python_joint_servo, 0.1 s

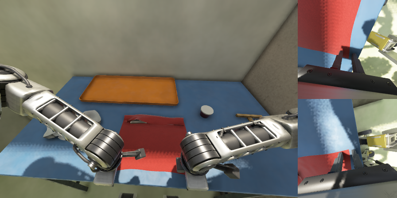R joints 64 35 -101 139 58 -100 17, 219 -133 14, 2 -17 -98, -100 2 -3, 28. L joints 83 31 -118 140 -116 85 23, 219 137 14, 3 17 -98, -100 2 -3, 28. Torso joints 391. Base. Camera 121 4 466, 70 3 -71, 4 -100 0
right.servo_j([1.120, 0.619, -1.757, 2.431, 1.018, -1.741, 0.298])
right.gripper.move(0.028)
left.servo_j([1.451, 0.534, -2.065, 2.439, -2.028, 1.477, 0.403])
left.gripper.move(0.028)
torso.move(0.391)
base.move(0.000, 0.000, 0.000)

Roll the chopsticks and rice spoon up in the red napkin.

right.servo_j([1.114, 0.620, -1.758, 2.425, 1.013, -1.738, 0.310])
right.gripper.move(0.000)
left.servo_j([1.455, 0.537, -2.064, 2.432, -2.019, 1.471, 0.383])
left.gripper.move(0.000)
